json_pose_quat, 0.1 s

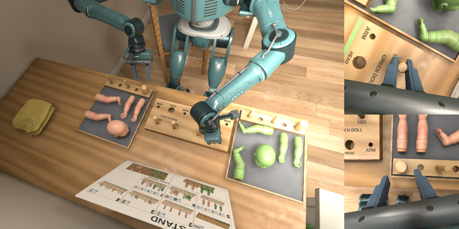R 407 -166 116, 37 8 -92, 22 -97 0, 48. L 572 224 73, -9 36 -93, 96 26 1, 15. Base. Camera 832 176 755, -39 -21 -90, -32 95 -8
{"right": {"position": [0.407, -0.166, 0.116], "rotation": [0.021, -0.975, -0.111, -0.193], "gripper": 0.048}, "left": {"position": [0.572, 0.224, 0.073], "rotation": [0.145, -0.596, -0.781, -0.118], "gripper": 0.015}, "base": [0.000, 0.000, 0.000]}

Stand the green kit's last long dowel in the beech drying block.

{"left": {"rotation": [0.141, -0.596, -0.782, -0.117], "gripper": 0.000}}
